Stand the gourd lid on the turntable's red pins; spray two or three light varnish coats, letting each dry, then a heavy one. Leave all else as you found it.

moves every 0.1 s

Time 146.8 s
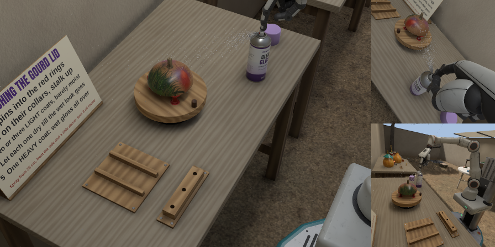C548 R580725559521598496404521518000t546611634i541656672m508557591r486553584l469553577e625658461

R500506499
R498496499
R496485499
R496484499
R498486499
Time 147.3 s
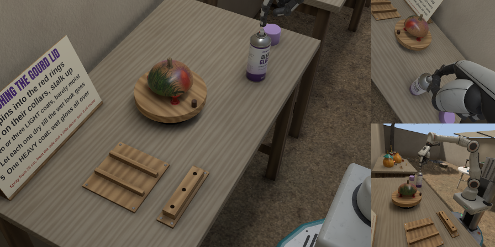C548 R579720559525597495405525518000t546611634i541655673m508557591r486553584l469553577e624658462

R500493499i500501500
hold
hold
hold
hold
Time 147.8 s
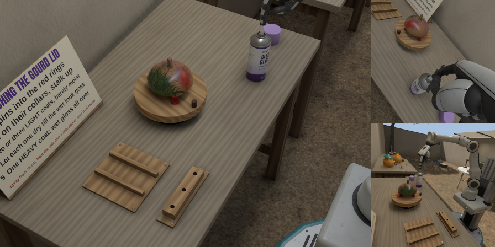C548 R579719559526597495405526518000t546611634i541656673m508557591r486553584l469553577e624658463

hold
hold
hold
hold
hold
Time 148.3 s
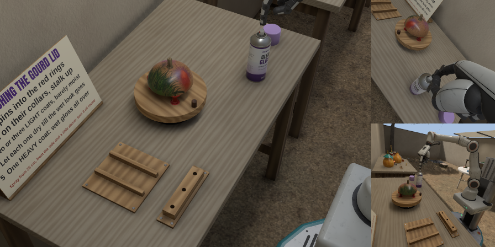C548 R579719559526597495405526518000t546611634i541656673m508557591r486553584l469553577e624658463

hold
hold
hold
hold
hold
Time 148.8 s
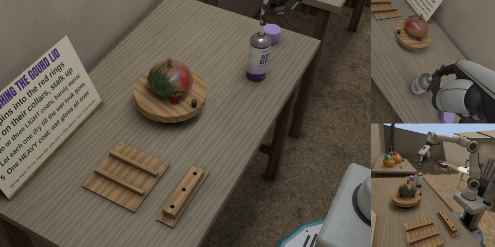C548 R579719559526597495405526518000t546611634i541656673m508557591r486553584l469553577e624658463

hold
hold
hold
hold
hold
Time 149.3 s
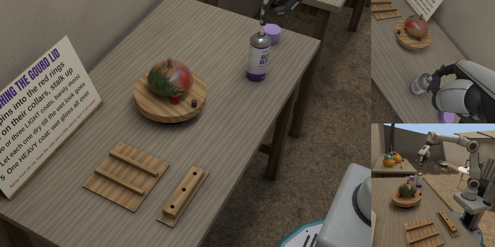C548 R579719559526597495405526518000t546611634i541656673m508557591r486553584l469553577e624658463

hold
hold
hold
hold
hold
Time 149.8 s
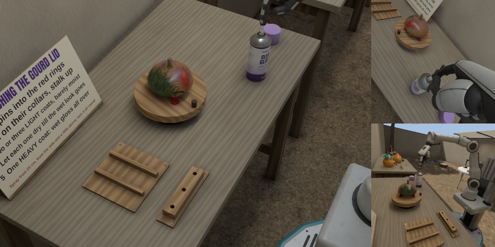C548 R579719559526597495405526518000t546611634i541656673m508557591r486553584l469553577e624658463

hold
hold
hold
hold
hold
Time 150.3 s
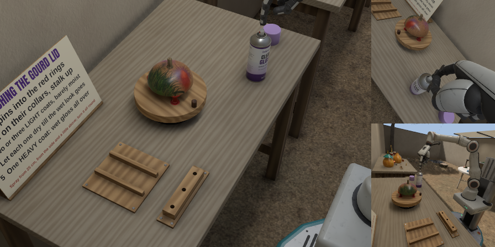C548 R579719559526597495405526518000t546611634i541656673m508557591r486553584l469553577e624658463

hold
hold
hold
hold
hold
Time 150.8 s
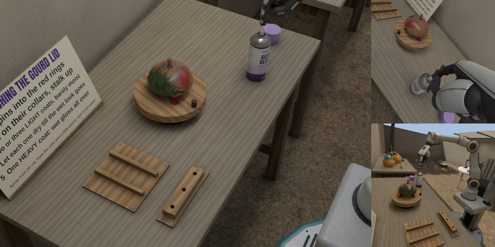C548 R579719559526597495405526518000t546611634i541656673m508557591r486553584l469553577e624658463

hold
hold
hold
hold
hold
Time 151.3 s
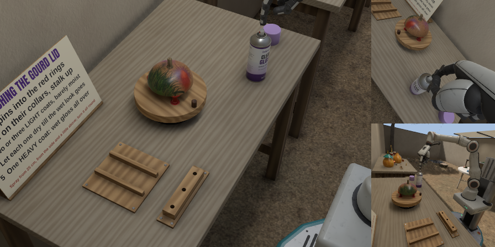C548 R579719559526597495405526518000t546611634i541656673m508557591r486553584l469553577e624658463

hold
hold
hold
hold
hold
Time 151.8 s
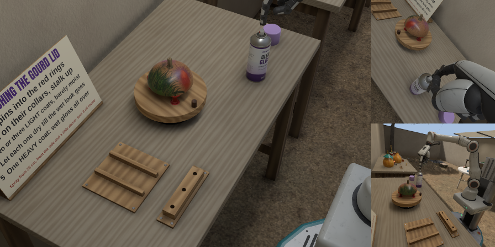C548 R579719559526597495405526518000t546611634i541656673m508557591r486553584l469553577e624658463

hold
hold
hold
hold
hold
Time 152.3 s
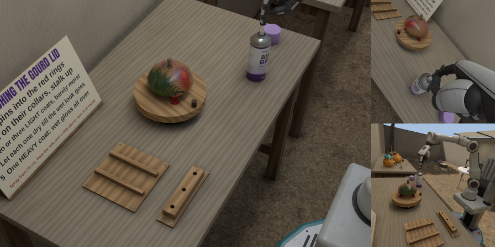C548 R579719559526597495405526518000t546611634i541656673m508557591r486553584l469553577e624658463

hold
hold
hold
hold
hold
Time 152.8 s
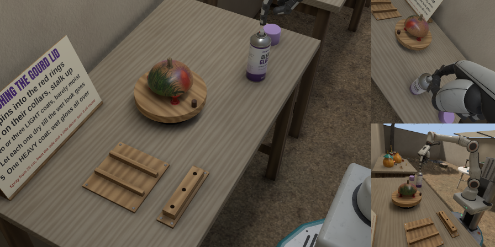C548 R579719559526597495405526518000t546611634i541656673m508557591r486553584l469553577e624658463

hold
hold
hold
hold
hold
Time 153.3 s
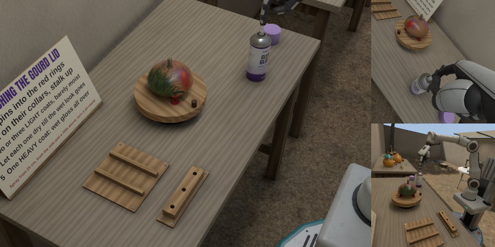C548 R579719559526597495405526518000t546611634i541656673m508557591r486553584l469553577e624658463

hold
hold
hold
hold
hold
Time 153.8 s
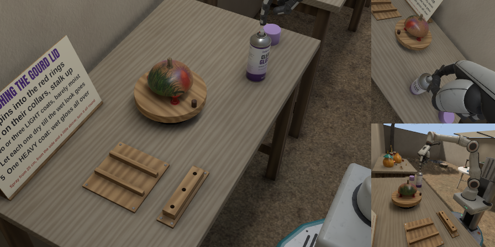C548 R579719559526597495405526518000t546611634i541656673m508557591r486553584l469553577e624658463

hold
hold
hold
hold
hold
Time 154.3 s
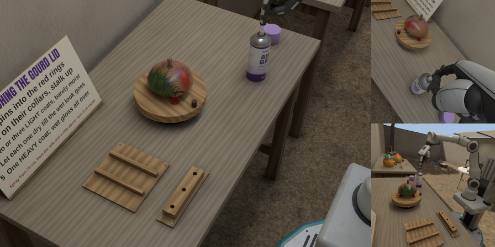C548 R579719559526597495405526518000t546611634i541656673m508557591r486553584l469553577e624658463

hold
hold
hold
hold
hold
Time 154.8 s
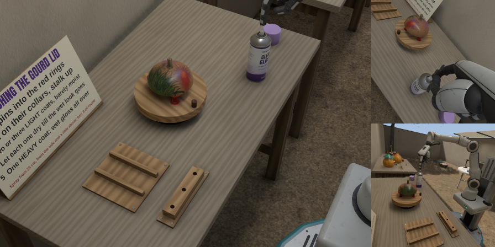C548 R579719559526597495405526518000t546611634i541656673m508557591r486553584l469553577e624658463

hold
hold
hold
hold
hold
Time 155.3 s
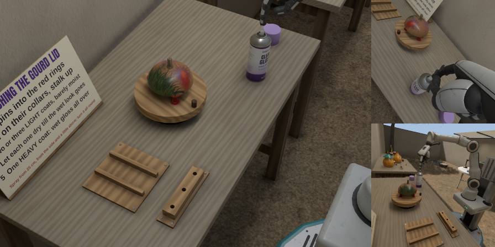C548 R579719559526597495405526518000t546611634i541656673m508557591r486553584l469553577e624658463

hold
hold
hold
hold
hold
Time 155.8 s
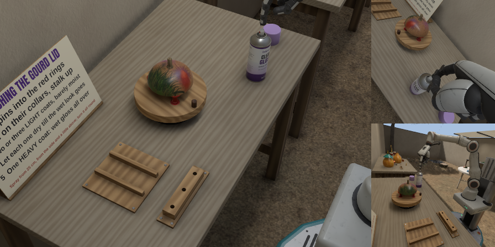C548 R579719559526597495405526518000t546611634i541656673m508557591r486553584l469553577e624658463

hold
hold
hold
hold
hold
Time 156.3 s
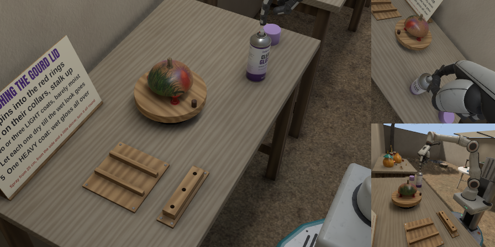C548 R579719559526597495405526518000t546611634i541656673m508557591r486553584l469553577e624658463

hold
hold
hold
hold
hold
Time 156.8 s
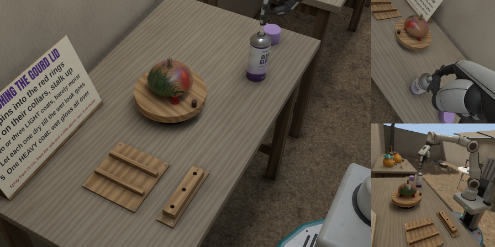C548 R579719559526597495405526518000t546611634i541656673m508557591r486553584l469553577e624658463

hold
hold
hold
hold
hold
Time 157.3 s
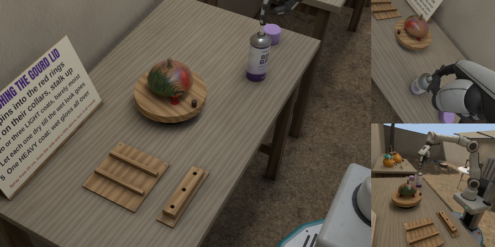C548 R579719559526597495405526518000t546611634i541656673m508557591r486553584l469553577e624658463

hold
hold
hold
hold
hold
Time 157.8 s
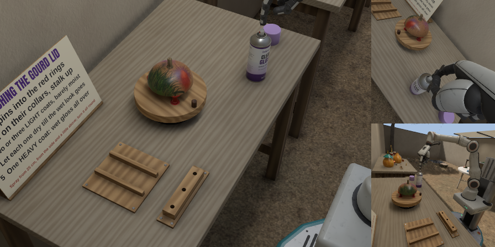C548 R579719559526597495405526518000t546611634i541656673m508557591r486553584l469553577e624658463

hold
hold
hold
hold
hold
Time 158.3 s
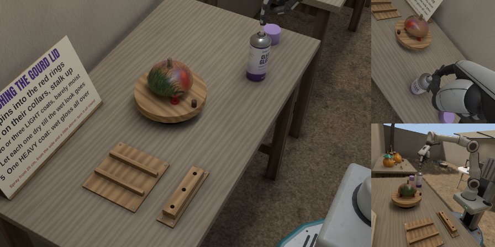C548 R579719559526597495405526518000t546611634i541656673m508557591r486553584l469553577e624658463

hold
hold
hold
hold
hold
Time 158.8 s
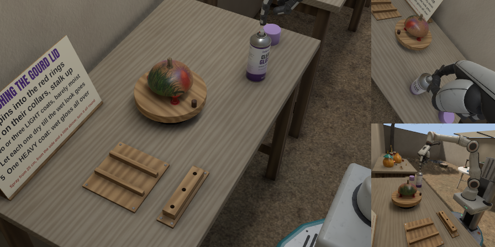C548 R579719559526597495405526518000t546611634i541656673m508557591r486553584l469553577e624658463

hold
hold
hold
hold
hold
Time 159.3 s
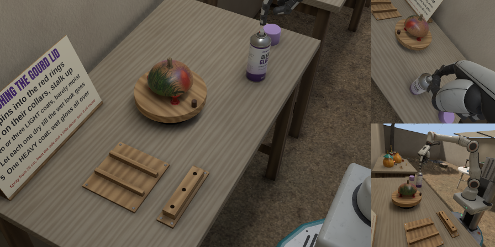C548 R579719559526597495405526518000t546611634i541656673m508557591r486553584l469553577e624658463

hold
hold
hold
hold
hold
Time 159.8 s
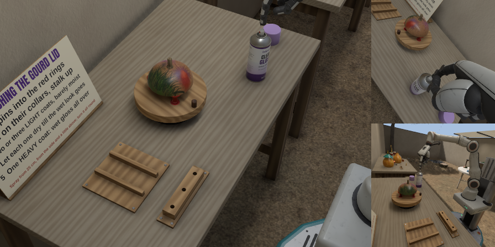C548 R579719559526597495405526518000t546611634i541656673m508557591r486553584l469553577e624658463

hold
hold
hold
hold
hold
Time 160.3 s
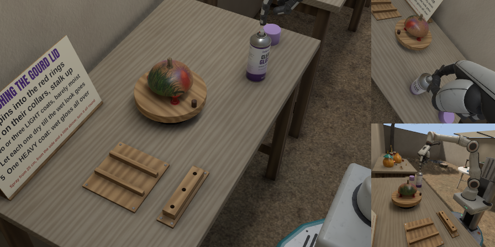C548 R579719559526597495405526518000t546611634i541656673m508557591r486553584l469553577e624658463

hold
hold
hold
hold
hold
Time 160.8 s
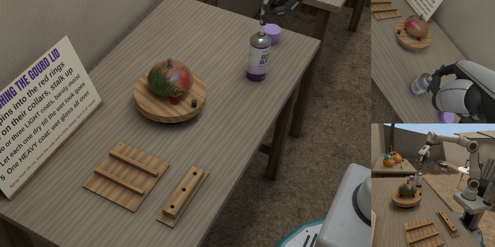C548 R579719559526597495405526518000t546611634i541656673m508557591r486553584l469553577e624658463

hold
hold
hold
hold
hold
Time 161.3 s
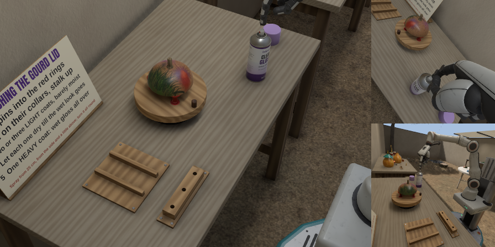C548 R579719559526597495405526518000t546611634i541656673m508557591r486553584l469553577e624658463

hold
hold
hold
hold
hold
